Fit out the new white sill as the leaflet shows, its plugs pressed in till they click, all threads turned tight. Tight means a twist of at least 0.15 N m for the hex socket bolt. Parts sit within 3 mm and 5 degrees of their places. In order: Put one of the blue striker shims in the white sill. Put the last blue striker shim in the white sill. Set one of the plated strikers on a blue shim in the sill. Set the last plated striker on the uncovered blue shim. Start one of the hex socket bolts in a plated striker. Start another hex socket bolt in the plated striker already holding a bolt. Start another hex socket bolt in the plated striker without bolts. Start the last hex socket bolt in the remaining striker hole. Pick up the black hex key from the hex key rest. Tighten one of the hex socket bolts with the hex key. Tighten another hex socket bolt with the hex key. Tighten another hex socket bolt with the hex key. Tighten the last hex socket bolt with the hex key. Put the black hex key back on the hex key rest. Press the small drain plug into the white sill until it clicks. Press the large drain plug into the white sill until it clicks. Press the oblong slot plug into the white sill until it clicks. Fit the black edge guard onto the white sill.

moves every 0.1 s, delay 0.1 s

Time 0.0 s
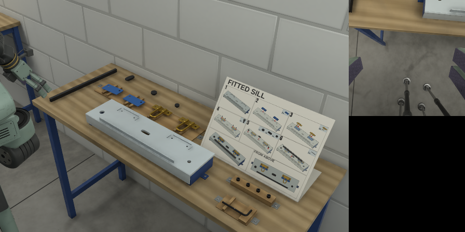C536 R371685549529590534580497440120e292696524

hold
B503498500
B509491500
B518483500
B527474500
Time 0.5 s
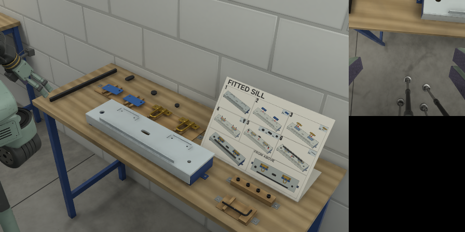C536 R374685549529589534580497440120e293696524

B535468500
B540463501
B541462501
B541462500
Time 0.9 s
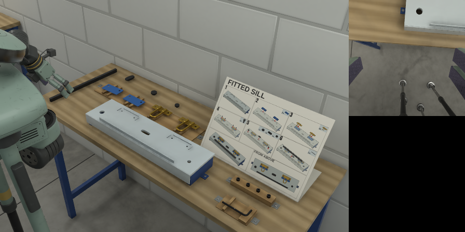C536 R394685548528590534580497440120e312696523

B539464500
B534468500
B527475500
B518483500
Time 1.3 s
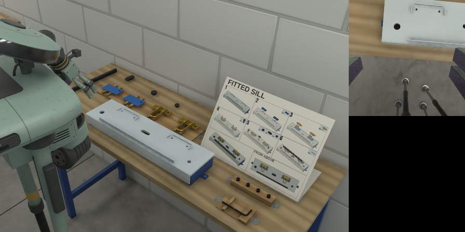C536 R416685548528590534580497440120e333696522

B509493500
hold
hold
hold
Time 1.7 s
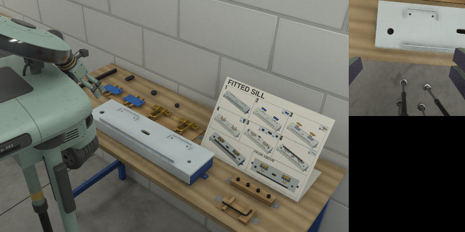C536 R420685548528590534580497441120e340696522

hold
hold
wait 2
R503500503500500499500
R509500507501500497500e500499500
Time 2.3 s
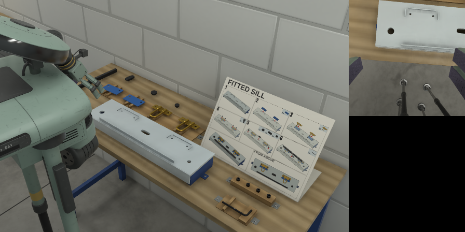C536 R420685548528590534580497440120e340696522

R516500514501499495500e500496500
R522499520502499493500e500493499
R528499526503499491500e500495501
R532499532505499489500e501496502
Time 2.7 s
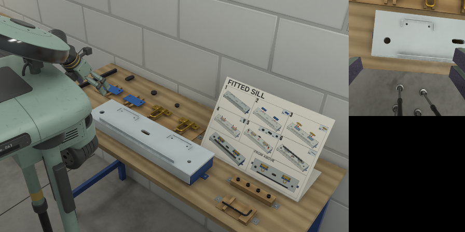C536 R426685553534587535580493441120e340694523

R536500538507498488500e502496504
R538500543508498487500e501493502
R539501546509499486500e502491501
R537502548511500486500e501493500
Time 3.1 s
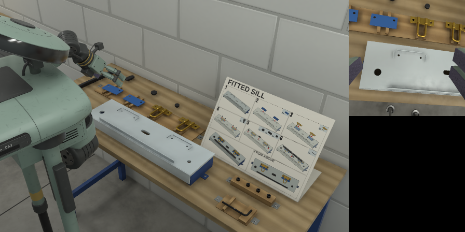C536 R440685568546578543580485442120e341691524

R535504549512500486500e501495501
R532505546513501487500e500494500
R529507544514502487500e500494499
R525508539515504489500e501493499
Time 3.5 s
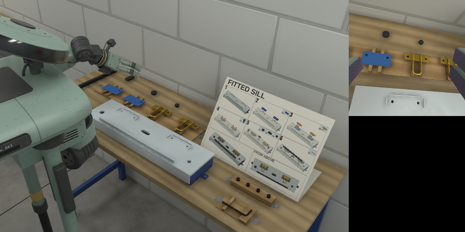C536 R455687588559561552576479439120e342687525

R522510533515505490500e500493498
R519512527514505491500e501492499
R514513520512506492500e501494499
R511513514511507494500e500496499
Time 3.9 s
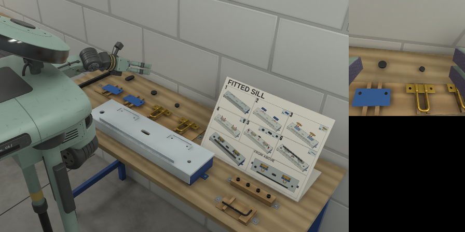C536 R465691602570542558569481431120e343683526

R509513509510507495500e500496499
R508513504509506496500e500496499
R505511502507506497500e500496499
R503509500505505498500e500497499
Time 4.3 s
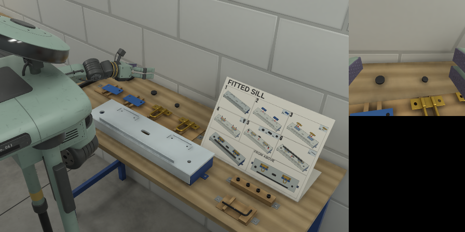C536 R469696606578528556561487422120e343681525

R502506500503503499500e500498500
hold
R501501500501501500500
hold
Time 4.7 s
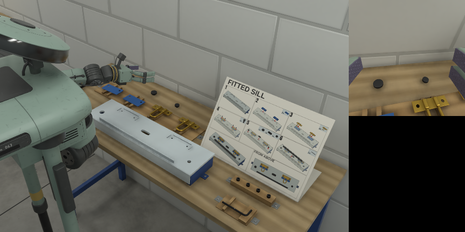C536 R470699606581524554557490418120e344680525

hold
hold
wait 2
R499498501500500499500
R499497502501499499500e500502500
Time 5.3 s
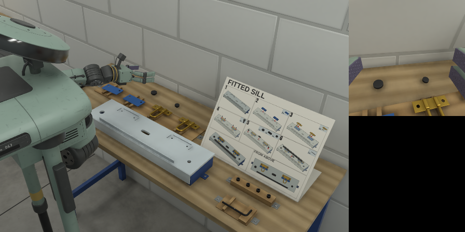C536 R470699606581523553556490418120e344680525

R499495503502499498500e500502500
R500494503e499502500
R499493503502500497500e500501500
R500492503503499497500e501501501
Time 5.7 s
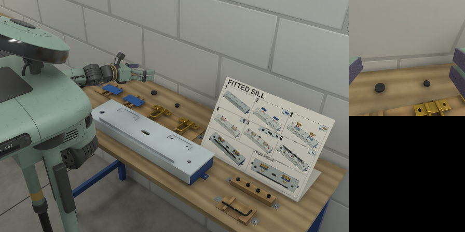C536 R470697607581520554557490418120e344680525

R500491504503499497500e499502500
R500489503503500496500e499503500
R500488503503501496500e499503500
R500489502503501496500e499503500
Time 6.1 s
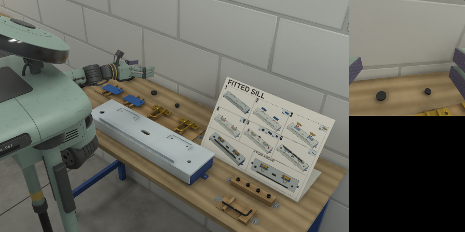C536 R470693609582514555557491418120e344681525

R501489501504502496500e499503500
R501490500504502496500e499503500
R501491499503503497500e499504500
R501493498502503497500e500502500
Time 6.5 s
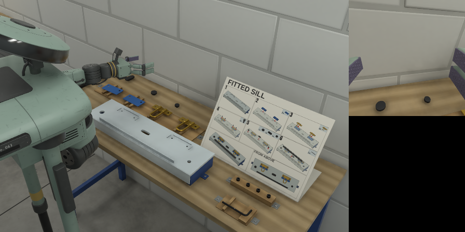C536 R470689609584507554554492416120e343682525

R502494497502504498500
R502497496502504499500
R502499497501504500500
R501502498501504502500e500502501
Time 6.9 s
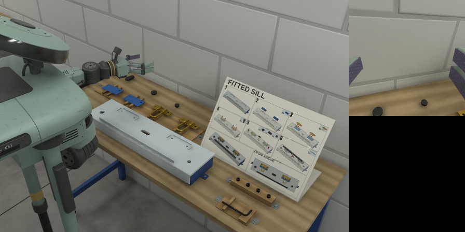C536 R471687608587504549549493413120e343683525

R500505498500504503500
R499507499499503504500e499504500
R498509500499501504500e499504500
R497511503499500505500e500504501
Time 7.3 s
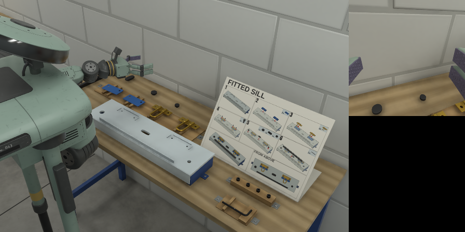C536 R471689607589508545545495411120e343683526

R495513505498500506500e499503500
R493512507498498506500e500502500
R492512509498497506500e500499500
R491512510499496506500e500500500
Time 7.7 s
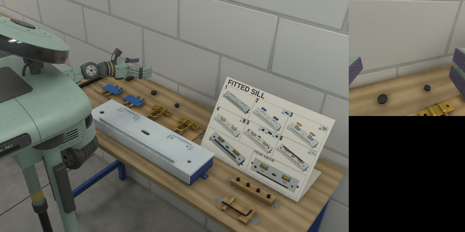C536 R468694609587516546547497412120e343685526

R490511512499495506500e500500500
R489510513499494505500e500501500
R488508514499494504500e500500500
R488507514499493504500e500499500
